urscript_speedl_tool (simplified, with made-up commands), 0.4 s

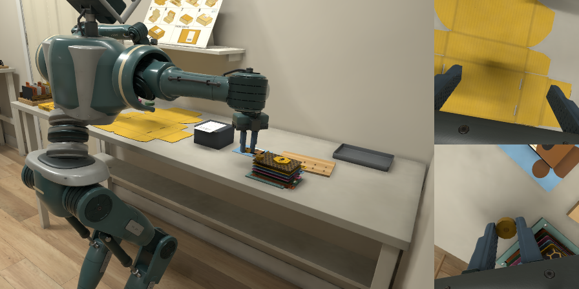R 123 394 1019, -1 100 0, 95 1 31, 25. L -261 245 1406, 22 93 31, 81 0 -58, 110. Base. Camera 1251, 2 35 94, 100 -5 0

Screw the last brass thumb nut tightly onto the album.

right: speedl(in_tool([-0.029, 0.017, -0.085, 0.00, 0.00, -1.94]), a=5)
right: rq_move(216)
left: speedl(in_tool([0.000, 0.000, 0.000, 0.00, 0.00, 0.00]), a=5)
left: rq_move(0)
set_base([0.000, 0.000, 0.000])
